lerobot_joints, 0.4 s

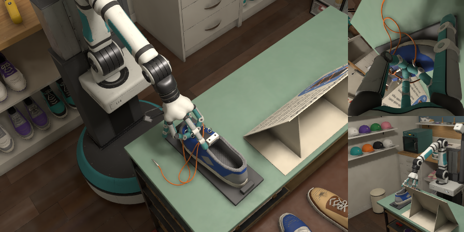R joints 3 -6 117 5 39 -105, 577 -15 91, 50 2 -87, -13 99 -5, 3, tips 0 -8 134, 101 -33 139, 7 8 133, -6 8 134, -94 -31 143. Torso joints 454. Base. Camera 1087 -420 1114, -48 33 -81, 66 75 -8
{"j1.pos": 3.2, "j2.pos": -6.4, "j3.pos": 117.2, "j4.pos": 4.6, "j5.pos": 39.3, "j6.pos": -104.6, "grip.pos": 2, "thumb_x.pos": 0.0, "thumb_y.pos": -8.1, "thumb_z.pos": 133.9, "index_x.pos": 100.7, "index_y.pos": -32.5, "index_z.pos": 139.5, "middle_x.pos": 6.6, "middle_y.pos": 8.2, "middle_z.pos": 133.3, "ring_x.pos": -5.7, "ring_y.pos": 7.9, "ring_z.pos": 134.5, "little_x.pos": -93.7, "little_y.pos": -30.7, "little_z.pos": 142.7, "t1.pos": 453.8, "forward.pos": 0.0, "left.pos": 0.0, "turn_left.pos": 0.0}

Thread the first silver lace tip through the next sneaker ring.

{"j1.pos": 3.4, "j2.pos": -3.3, "j3.pos": 112.2, "j4.pos": 4.4, "j5.pos": 47.7, "j6.pos": -100.6, "grip.pos": 0, "thumb_x.pos": 0.0, "thumb_y.pos": -3.2, "thumb_z.pos": 130.1, "index_x.pos": 102.2, "index_y.pos": -32.9, "index_z.pos": 138.8, "middle_x.pos": 3.4, "middle_y.pos": 4.1, "middle_z.pos": 130.1, "ring_x.pos": -2.1, "ring_y.pos": 2.9, "ring_z.pos": 130.1, "little_x.pos": -93.0, "little_y.pos": -30.6, "little_z.pos": 142.8, "t1.pos": 453.8, "forward.pos": 0.0, "left.pos": 0.1, "turn_left.pos": 0.0}
